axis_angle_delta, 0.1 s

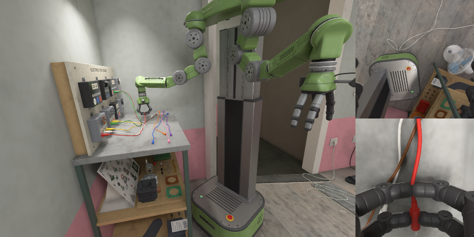R 334 -528 889, 0 0 -100, 91 -41 0, 0, tips 18 -7 130, 18 4 130, -18 10 129, -18 -11 129. L 240 478 1019, 0 0 -100, 99 -14 0, 126, tips 18 74 147, 18 -74 147, -18 -74 147, -18 74 147. Base. Camera 876 598 1199, -58 -76 -28, -78 62 -7

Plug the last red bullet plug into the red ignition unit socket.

right position: 0.9 1.7 3.7; rotation: -0.16 -0.06 0.98 6.7; thumb: 0.0 1.7 -1.3; index: 0.0 -2.6 -2.2; middle: 0.0 -2.6 -1.9; ring: 0.0 2.6 -1.9
left rotation: -0.96 -0.26 0.02 0.1
base: 0.0 0.0 0.0
